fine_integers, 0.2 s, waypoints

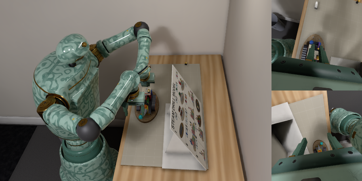R 454 -99 209, 0 0 -100, -98 -18 0, 70. L 420 213 137, -9 50 -86, 98 17 0, 15. Base. Camera 835 -980 1152, -29 71 -64, 95 30 -10
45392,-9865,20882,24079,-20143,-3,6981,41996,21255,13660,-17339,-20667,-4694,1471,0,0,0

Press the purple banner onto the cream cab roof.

45400,-9804,20883,24085,-20149,3,6981,41873,20804,12912,-17284,-20753,-4552,0,-9,0,0
